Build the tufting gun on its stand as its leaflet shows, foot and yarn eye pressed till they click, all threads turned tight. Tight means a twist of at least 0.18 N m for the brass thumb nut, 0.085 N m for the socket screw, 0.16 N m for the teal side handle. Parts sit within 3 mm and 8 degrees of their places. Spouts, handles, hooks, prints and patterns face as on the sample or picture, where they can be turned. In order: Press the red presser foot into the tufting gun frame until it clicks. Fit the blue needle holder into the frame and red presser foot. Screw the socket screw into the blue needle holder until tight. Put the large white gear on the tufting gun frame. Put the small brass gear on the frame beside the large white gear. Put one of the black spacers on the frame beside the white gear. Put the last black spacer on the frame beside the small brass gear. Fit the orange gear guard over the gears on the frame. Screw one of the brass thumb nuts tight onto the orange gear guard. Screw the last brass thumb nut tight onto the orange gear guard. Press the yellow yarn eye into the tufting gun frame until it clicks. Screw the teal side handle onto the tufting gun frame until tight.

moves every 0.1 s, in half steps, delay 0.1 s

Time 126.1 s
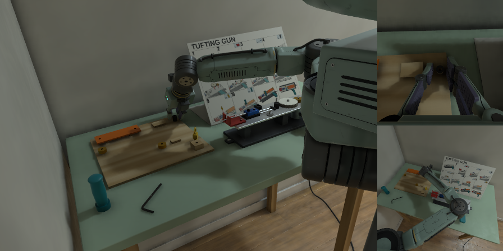C527 R478603477475579556592500540025e582551425

hold
hold
hold
hold
hold
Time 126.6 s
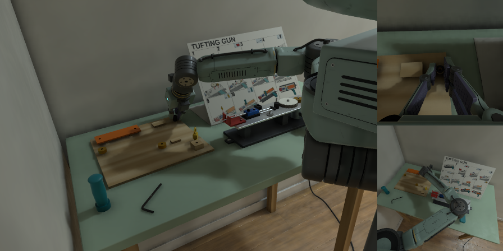C527 R478604477475579557592500540015e582551425

hold
hold
R502480500
R506456497
R524428488500506500500e518456487
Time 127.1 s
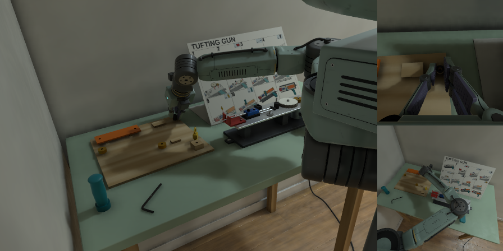C527 R479601477475579557592500540015e582550424

R547418477500512500500e533446478
R570420469500518500500
R585430463498520500500
R593446461498522498500
R601454460500524498500
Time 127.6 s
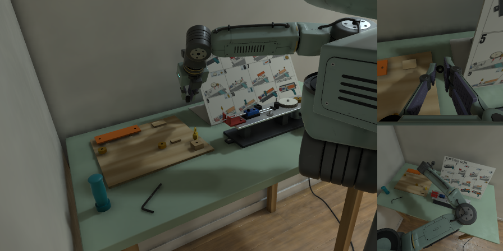C527 R494582470482579559596501528015e592539418

R607460461500528498500e568466445
R609468462498528500500e565474442
R614472466498530500500e566480438
R614476468500532498500e562486438
R619478473500534498500e559486433
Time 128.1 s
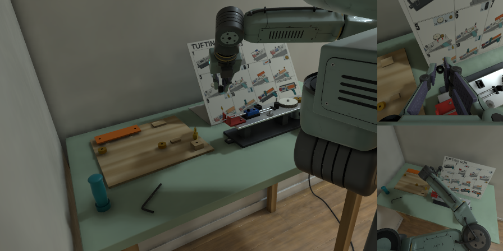C527 R522572460497579561600501504015e610532404

R622482478500534498500e557492431
R624486488498536500500e553498432
R623490494500538500500e545500435
R625494504500540498500e538500440
R624498513500540498500e531500448
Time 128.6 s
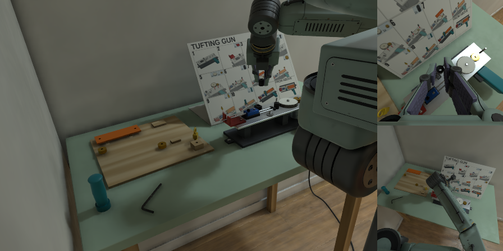C527 R554568456516579559596501473015e625531386

R620506523500540500500e521502460
R615514532500540500500
R600520535500536498500
R579524533500530498500
R555526525500522498500
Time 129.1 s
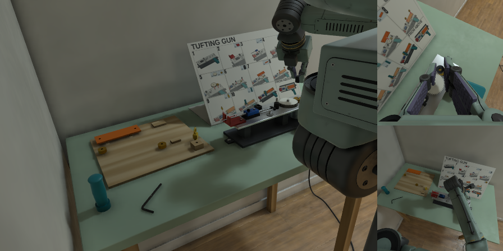C527 R583571464535579550582500442015e631533377

R535526516502514500500
R516520509502506500500
R507516505500504500500e500500500
R502512502
R502508500
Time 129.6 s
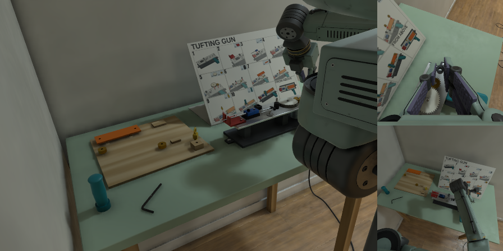C527 R590577467540579546575500434015e631535378

R500504500
hold
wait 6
R498500500
R498504500
R500508500
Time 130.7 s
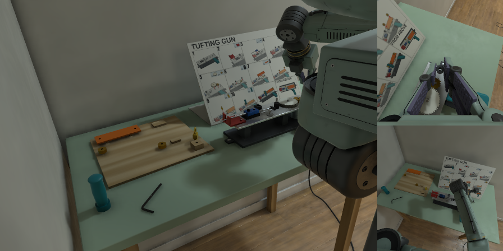C527 R589578467540579546575500434015e631535378

R500510500
R500510500
R500510500
R500512500
R500512500
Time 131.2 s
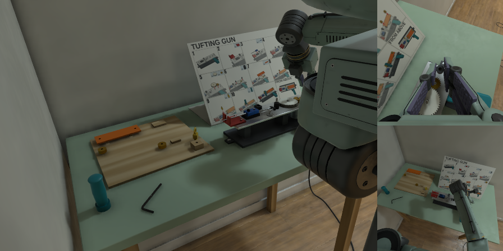C527 R589580467540579546575500434015e632536378

R500512500
R500510500
R500510500
R500510500
R500510500
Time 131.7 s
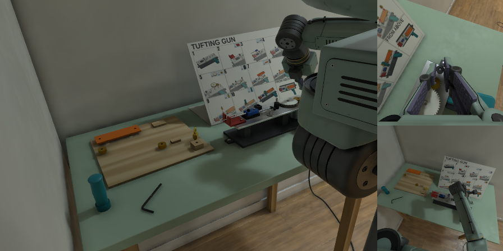C527 R589583467540579546575500434015e632538378

R500510500
R500510500
R500510500
R500510500
R500510500
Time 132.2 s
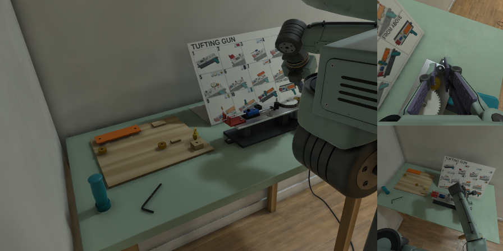C527 R589586467540579546575500434015e632539379

R500510500
R500510500
R500510500
hold
hold
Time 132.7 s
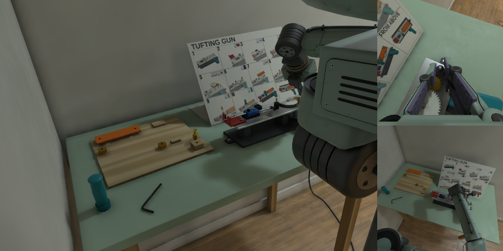C527 R589588467540579546575500434015e632541379

R500502500500500500510
R500502500500500500509
R500500500
hold
R500496500
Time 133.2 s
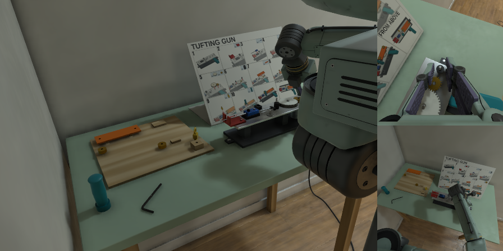C527 R589588467540579546575500434024e632541379

R500480500
R500462500
R496456499498500500500e494472499
R487458498498500500540
R459468497496502503500
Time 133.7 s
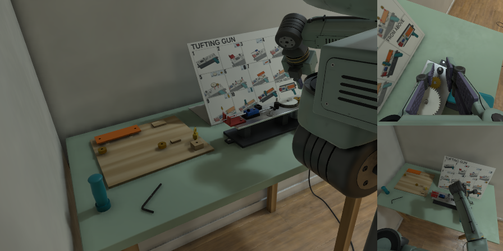C527 R589581467540579546575499434024e632537379

R428480496493506505500
R404490497491508508500
R389492495492508510500e440482576
R385496492492508510500e436484574
R391498491490508510500e433486569
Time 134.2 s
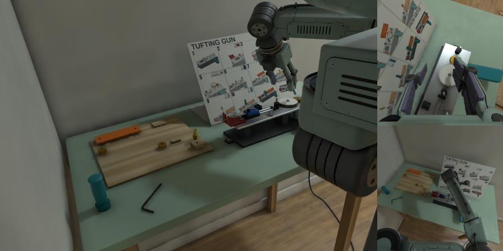C527 R567576466538584538572500430058e622533392

R391500493490508510500
R385500494492508510500
R385502494492506510500
R385502494490506512500e419502557
R383504492490508512500e416502552
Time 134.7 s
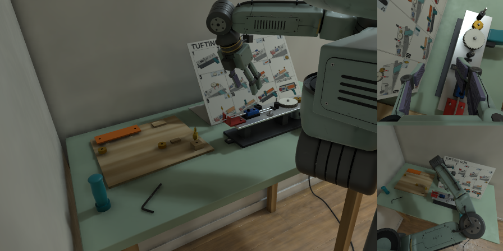C527 R537577463533590528567499425064e602531410

R385504492492508512500e414486540
R385508492492508512500e412478530
R385506494492508512500e412488528
R381508493492508512500e408506531
R383510492492508512500e408516529
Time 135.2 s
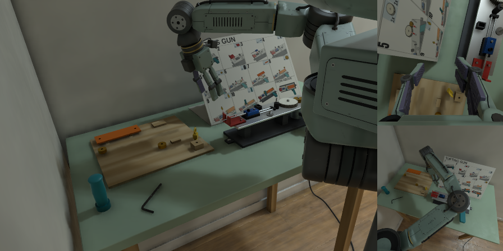C527 R506578461525595518561499420064e578528420

R383512492494508513500e410518522
R387512494494508513500e413518515
R387514494494506513500e411520512
R385516494494506513500e408524508
R383520494494508513500e405524503
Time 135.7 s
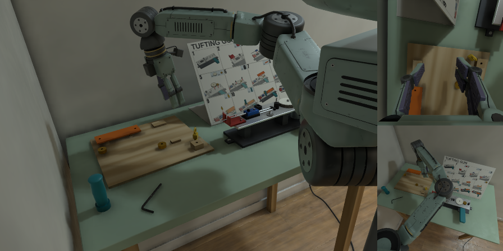C527 R476581459516598510555499416064e553533425

R387522494494508513500e408522496
R387528494494508513500e407526490
R387532496496508513500e406528484
R394538496496506513500e411532481
R402542495496506513500e417532478
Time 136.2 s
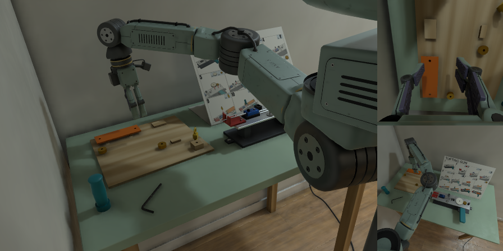C527 R446588457507600502548499412064e527540423

R424546497497506509500e437532479
R449542499499504506500e459524485
R472534503
R486526502501500504500
R496518501
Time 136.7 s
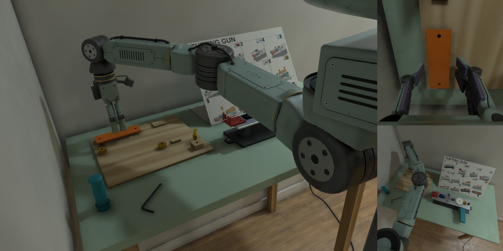C527 R430598456501600500545499411064e512547418

R498512500
hold
R500502500
hold
hold
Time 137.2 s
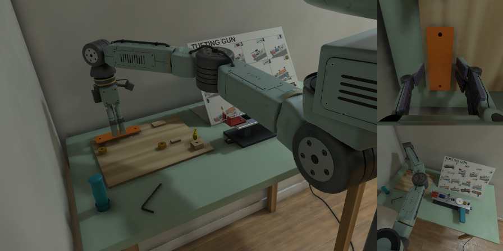C527 R430601456500600500545500411064e512548419

R500510500
R500518500
R500520502
R500516502
hold
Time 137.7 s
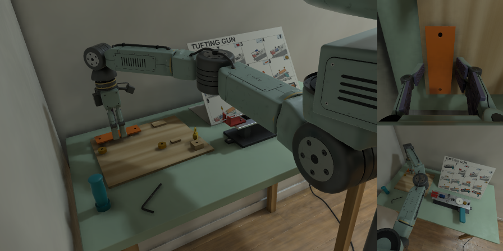C527 R430604456500600500545500411064e512550419

hold
R502500500
R502500500500500500460
R500502500500500500460
R498502500500500500460
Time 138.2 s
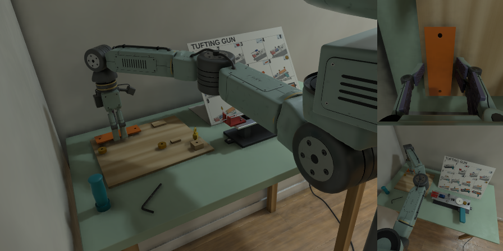C527 R430605456500600500545500411062e513550419

R500502500500500500460
R500500500500500500460
R500500500500500500490
R500500500500500500490
R500500500500500500490
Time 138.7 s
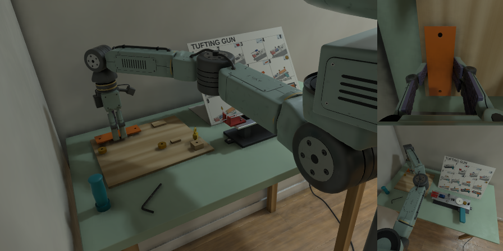C527 R430605456500600500545500411051e512551419

hold
hold
hold
hold
R502480500
R510458500
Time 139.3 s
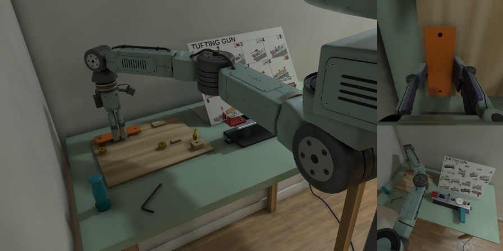C527 R430605456500600500545500411051e512551419

R537438502e539462511
R567434502
R592438504
R604448504
R612460502
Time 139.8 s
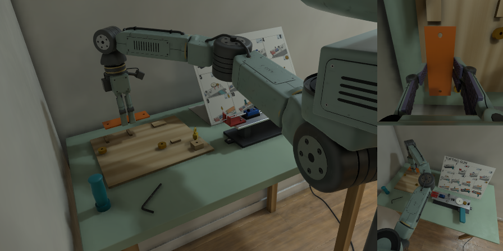C527 R442591457500600501545501411051e526543423

R616468502498502498500e614480514
R618474501e613480506
R620476503e613482498
R620480503
R616482504
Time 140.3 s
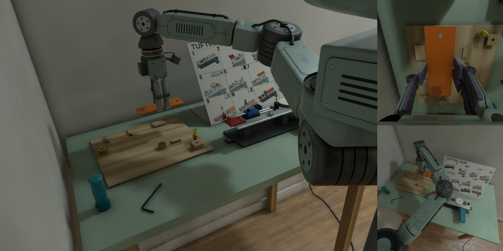C527 R472582458500600501544501410051e556538427

R618486503
R618486503e601496474
R618488503e596494469
R622490503500502498500e597498463
R618492503e591484453
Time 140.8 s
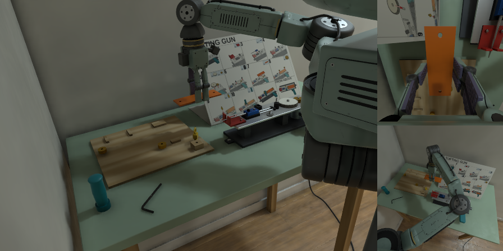C527 R503578459500600500544500410051e583537422

R620494503e588476446
R618494503e582486445
R618496503e576502448
R618498503e568508449
R618500503e566514448
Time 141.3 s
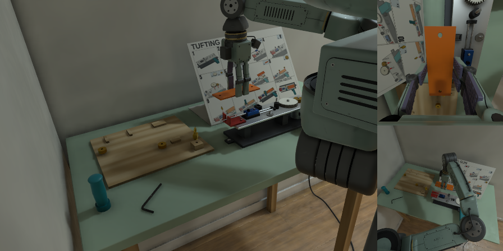C527 R534577460500600500544500410051e606535408

R618502503e559508445
R616504504500502498500e552484438
R604506502e541480444
R586506503e533496456
R563510503e523508471
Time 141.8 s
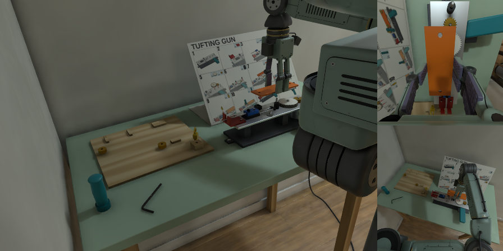C527 R565577461500600500543500410051e621535393

R543510503e517510481
R526508499e508504490
R516508499
R510506500
R506506501
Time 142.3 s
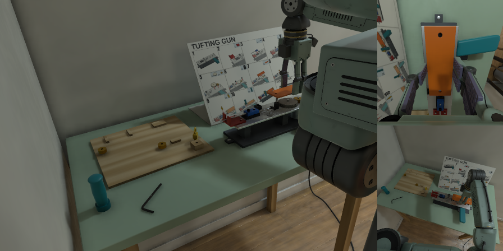C527 R576580461501600500543500410051e626536389

hold
hold
hold
R500502500
R500506500
R500508500
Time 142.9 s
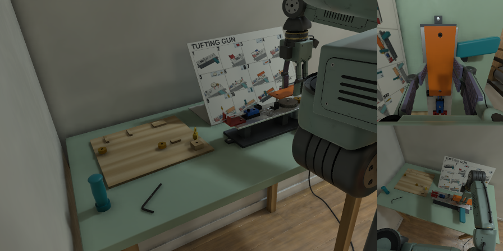C527 R576581462501600500543500410051e626537388

R500508500
R500508500500500502500
R500510500
R500510500
R498510500
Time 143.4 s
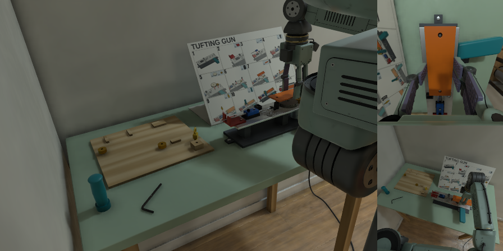C527 R577583462500600500543500410051e627539388

R498508500
R500508500
R500508500
R500510500
R500508500
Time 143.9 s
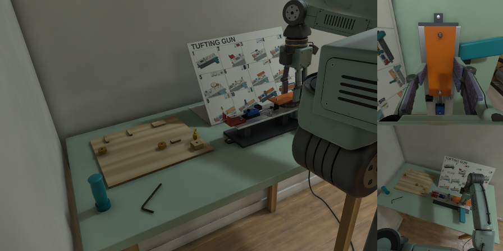C527 R576586462500600500543500410051e627540388

hold
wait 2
R500500500500500500510
R500500500500500500509
hold
hold
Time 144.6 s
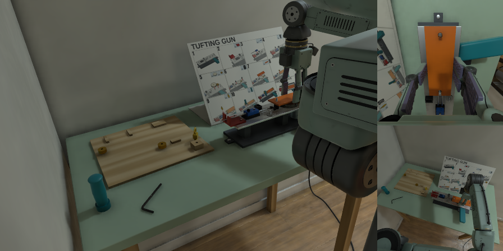C527 R576586462500600500543500410054e627541388

R500498500
R498484500
R489466498500498500477e491476504
R459454489500494500500e484470511
R427452480500490500500e475468521
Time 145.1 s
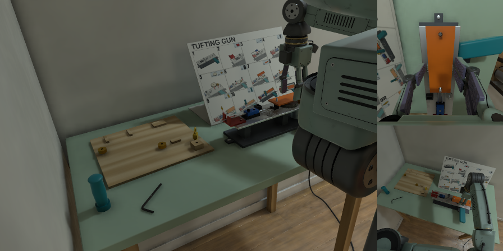C527 R576583462500600500543500410057e626539388

R404462474500486500500e469472530
R394474472500486500500e462476537
R387482471500484500500e457480542
R385488472500484500500e451482545
R385494470498484500500e448486548
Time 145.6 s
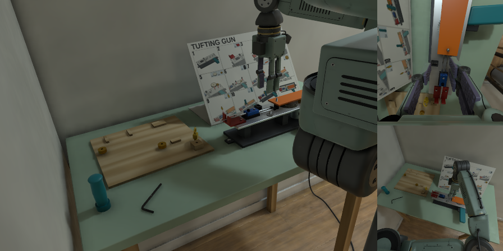C527 R551574455501600501554500416037e618531396

R385500470498484500500e444490549
R383504470498484502500e438492550
R385508470500484502500e433492546
R385510470500484502500e427494547
R385516470500484502500e423498546
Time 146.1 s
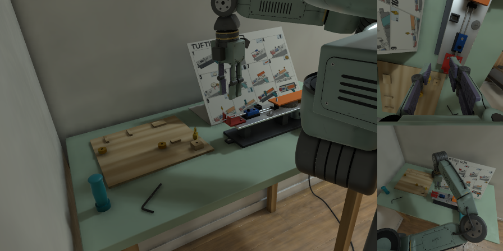C527 R521574447501600500565500424037e601528409

R387522471500484502500e418502543
R387528471500484500500e414506542
R394532472500484500500e413512538
R392542473500484502500e413516534
R400556473500486502500e418524529
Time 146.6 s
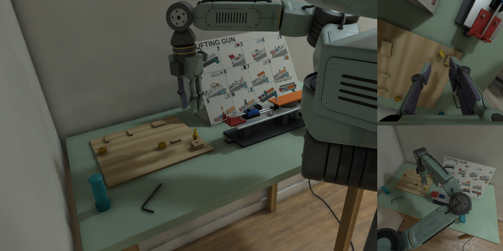C527 R491580438501600500576499435037e579529420

R408564476500486502500e423526524
R436564483500490502500
R460558491500494502500
R481546495
R491534497
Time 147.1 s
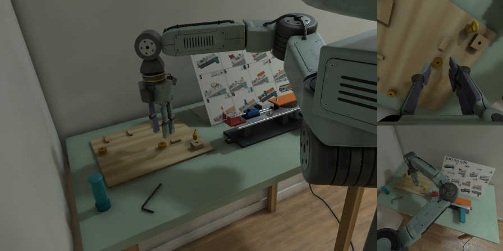C527 R471595433500600500582500443037e561535426

R498520500
R500514500
hold
hold
hold
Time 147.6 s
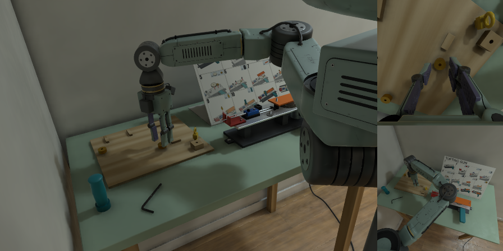C527 R470601433500600500582500443037e560539427

R500508502
R500518502e498500500
R500522500e496502501
R500518500
hold
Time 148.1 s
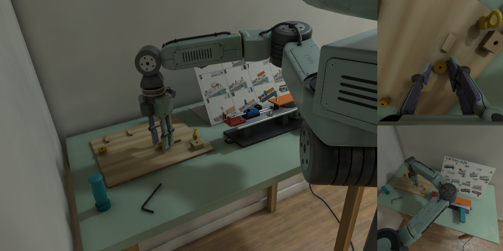C527 R470604433500600500582500443037e560539427

hold
hold
R500500500500500500463
R500502500
hold
hold
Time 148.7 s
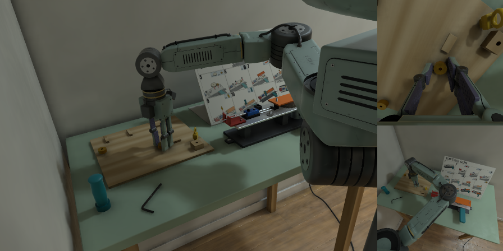C527 R470605433500600500582500443027e560540427

hold
hold
hold
hold
hold
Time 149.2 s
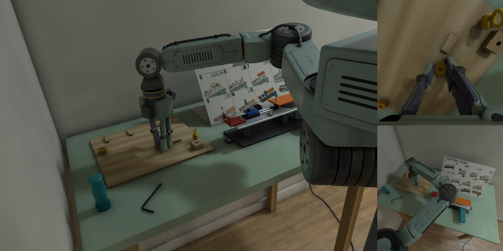C527 R470605433500600500582500443024e560540427

hold
hold
hold
R502480500
R506456501500498500500
R528430507500492500500
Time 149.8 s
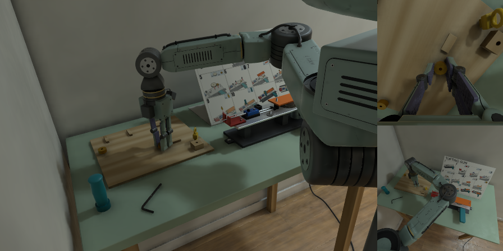C527 R470604433500600500582500443024e560540427

R553420513500488500500e550462483
R578426519500482500500e571468479
R595436522500476500500e583478475
R604452524498474498500e588492472
R610460525498474498500e588500470
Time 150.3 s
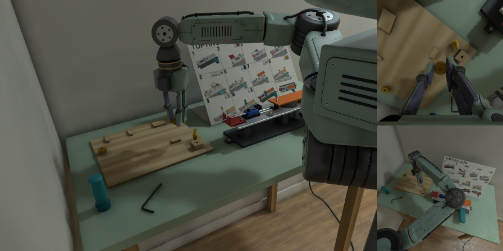C527 R485586437499600501589501455024e575532423

R614468526500474498500e589506466
R614474526500472498500e585510463
R614480526500472498500e580514459
R615484528500472498500e578518458
R617488528500472498500e574508450
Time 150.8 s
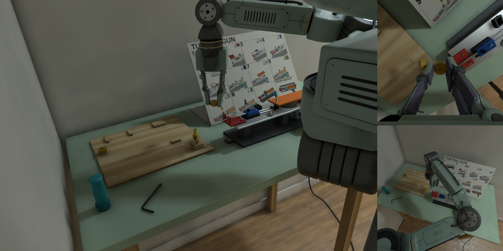C527 R515577444500600500598500478024e599534413

R619492528500472498500e569490441
R616496526500472498500e563496442
R614500526500472500500e557498443
R602504525500474500500e545490447
R589508521500478498500e535496457
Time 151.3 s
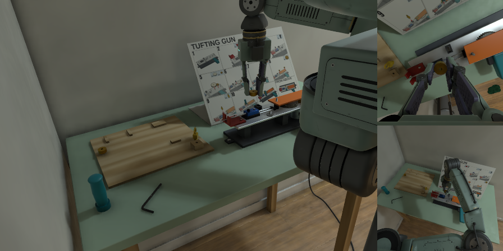C527 R545575451500600500600500504024e617535399

R561510514500484498500e522508476
R543512511500490498500e516512485
R526510508500494500500e509508492
R515510503500496500500
R506508501
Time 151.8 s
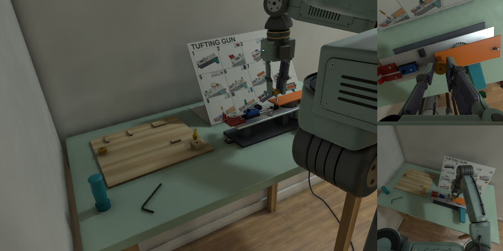C527 R561578455500600499599500517024e623536392

R502506502
hold
R500502500
hold
R500500500
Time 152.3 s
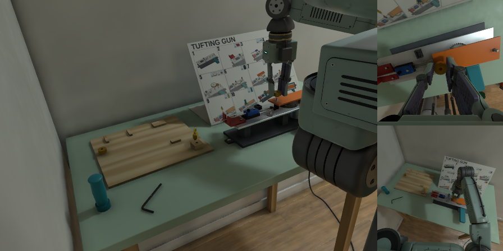C527 R562579455500600499598500518024e623537392

hold
R500502500
R500506500
R500510500502500500500
R500510500
R500510498
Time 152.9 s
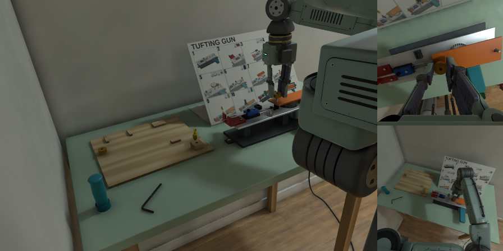C527 R562581455500600500598499518024e624538392

R500510500
R500510500
R500508500
hold
hold
R500504500500522500500
